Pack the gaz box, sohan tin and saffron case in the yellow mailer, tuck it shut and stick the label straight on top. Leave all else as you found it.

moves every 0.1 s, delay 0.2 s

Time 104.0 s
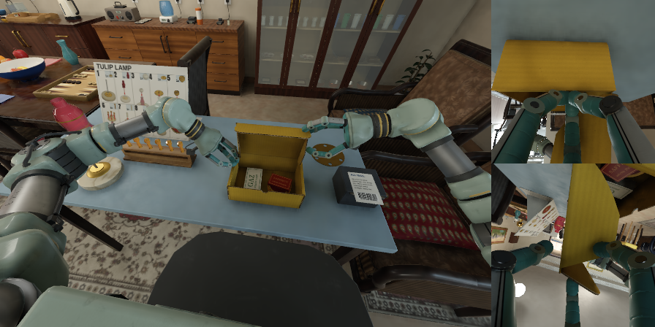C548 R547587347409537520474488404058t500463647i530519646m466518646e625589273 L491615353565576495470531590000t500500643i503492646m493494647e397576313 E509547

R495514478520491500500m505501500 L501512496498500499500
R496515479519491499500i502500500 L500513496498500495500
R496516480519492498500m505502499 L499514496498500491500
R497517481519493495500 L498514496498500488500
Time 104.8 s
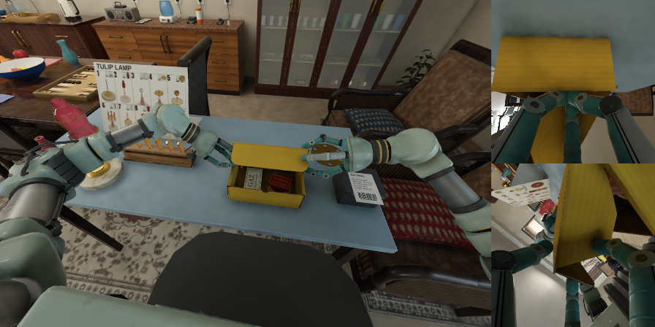C548 R545594335407533519491529405058t500463647i533518647m468518647e628596263 L490615353575566494475536590000t500500643i503492646m493494647e394581309 E509547

R499518488514500490500 L499514496498500494500
R499514492510500493500 L500513496499500497500
Rm503502500
Rt500501499i499500500
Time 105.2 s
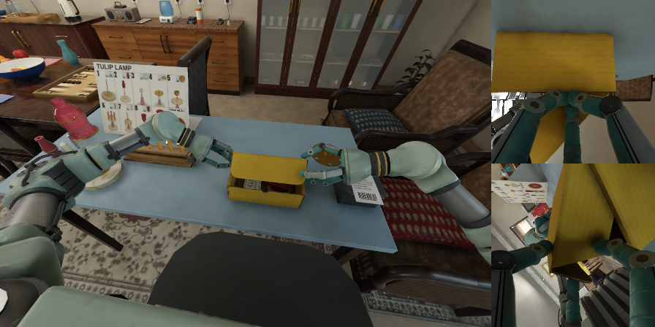C548 R544600330412539525497548412059t500463647i533519647m468519646e630597257 L490615354583555493480540589000t500500643i503491646m493494647e393586306 E509547

hold
Rt500502499
hold
Rt500501500i499500500m503500500 L501509495
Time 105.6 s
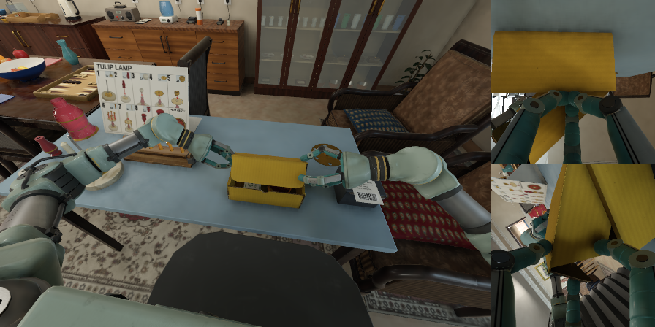C548 R544601329413541527498552415059t500462646i533519646m468519647e631597256 L490615354585553494481541589000t500500643i503491646m493494647e393587305 E509547

R500503499502499499500t500504499i494497499m506496499 L501504495
R500503499504499498500t500508498i491495497m510494497 L500498494498501502500
R500502499506499498500i492495498m509495498 L498493492498501500500
R500502500507499498500t500506499i497498499m507497498 L496490488499501498500
R500501499507499498500t500503500i502500501m503498499 L495490481500500496500m535521466
